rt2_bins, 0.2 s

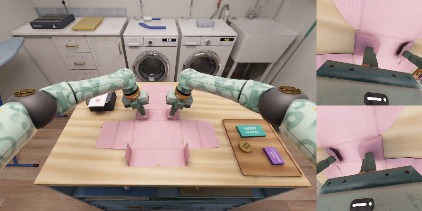R 571 -70 30, 1 24 -97, -1 -97 -24, 0. L 572 76 30, 0 -25 -97, 0 -97 25, 0. Base. Head 0 47. Camera 134 0 553, 68 0 -73, 0 -100 0

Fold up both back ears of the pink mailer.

0 128 115 151 116 128 128 255 128 140 150 142 128 128 255 128 128 128 128 128
